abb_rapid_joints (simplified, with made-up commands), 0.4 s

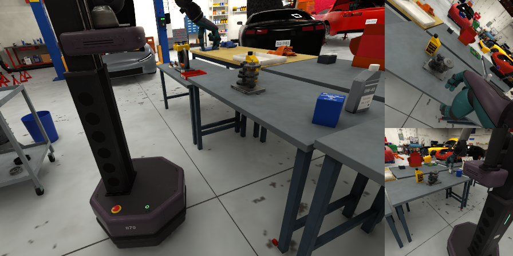R joints -16 28 2 130 -1 -16 -1, 444 146 940, 1 0 -100, 94 34 1, 40, tips 15 19 124, 24 74 125, 6 75 125, -10 41 65, -22 39 59. Torso joints 745. Base. Camera 343 -896 1059, -1 88 -47, 100 -3 -7
MoveAbsJ [-16.4,27.6,2.0,130.4,-0.8,-15.6,-0.9], v10, fine, tool0;
g_MoveTo 40.4;
Set_thumb [15.1,18.8,124.0];
Set_index [23.8,74.0,125.2];
Set_middle [6.3,74.5,125.2];
Set_ring [-9.8,40.7,65.5];
Set_little [-21.6,39.2,59.4];
Set_torso [745.1];
Set_base [0.0,0.0,0.0];

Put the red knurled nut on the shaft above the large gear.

MoveAbsJ [-16.5,27.6,1.9,130.4,-0.8,-15.5,-0.9], v300, fine, tool0;
g_MoveTo 40.3;
Set_thumb [15.3,18.9,124.0];
Set_index [23.7,73.8,125.2];
Set_middle [6.2,74.6,125.2];
Set_little [-21.4,39.3,59.5];
Set_base [-105.8,-41.0,-0.2];
